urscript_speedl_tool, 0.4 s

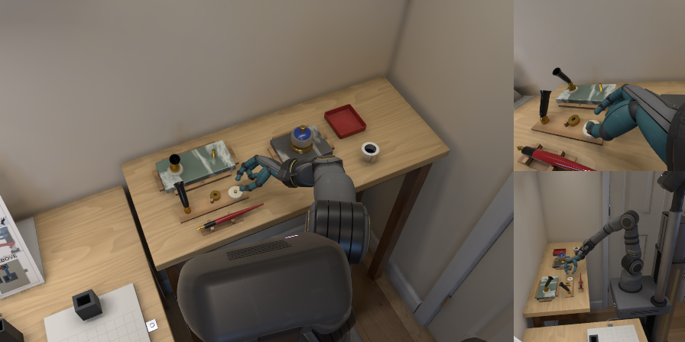R -52 896 638, -77 58 -27, -33 0 94, 8, tips 14 24 103, 14 54 103, 5 37 60. Base. Camera 941, -1 80 60, 100 2 0

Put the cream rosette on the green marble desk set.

speedl(in_tool([-0.037, 0.000, 0.052, 0.00, 0.00, 0.00]), a=5)
rq_move(154)
set_thumb([0.000, 0.000, 0.000])
set_index([0.000, 0.000, 0.000])
set_middle([0.000, 0.000, 0.000])
set_base([0.000, 0.000, 0.000])
